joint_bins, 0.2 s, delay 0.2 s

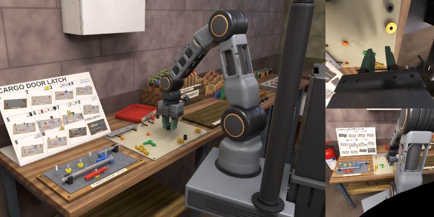R joints 22 12 128 1 39 76, 379 -128 83, 1 0 -100, -99 15 -1, 28. Torso joints 510. Base. Camera -83 941 562, 40 -86 -33, -90 -43 3

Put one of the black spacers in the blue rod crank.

143 133 130 129 120 111 76 128 128 128 128
